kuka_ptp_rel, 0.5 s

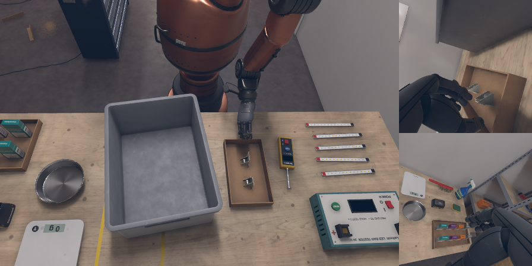R joints -44 35 -21 75 -28 49 37, 567 18 1454, 0 0 -100, 100 0 0, 81, tips 13 -10 103, 18 89 104, 3 90 105, -11 90 102. L joints 51 58 -8 125 -5 -71 -33, 301 481 988, 4 40 -92, -88 -42 -22, 30, tips 13 -18 104, 18 -61 105, 3 -60 105, -10 -61 102. Torso joints 392. Camera 778 655 1734, -41 -33 -85, -68 73 5

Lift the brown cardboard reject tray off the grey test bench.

L: PTP_REL {A1 0.23, A2 1.85, A3 0.01, A4 -1.42, A5 0.14, A6 -0.47, A7 0.19}
L: GRIP(30.2)
